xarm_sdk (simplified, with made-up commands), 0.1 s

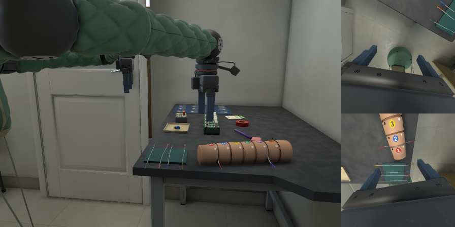R 884 -110 942, 0 0 -100, 4 -100 0, 100. L 616 179 989, 0 0 -100, 0 -100 0, 110. Camera 729 -882 1112, 6 98 -21, 100 -6 0
right.set_servo_cartesian([883.9, -110.1, 941.6, 179.8, 0.1, 2.6])
right.set_gripper_position(770)
left.set_servo_cartesian([616.1, 179.4, 989.3, -180.0, 0.1, 0.0])
left.set_gripper_position(850)

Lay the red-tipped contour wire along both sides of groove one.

finish()
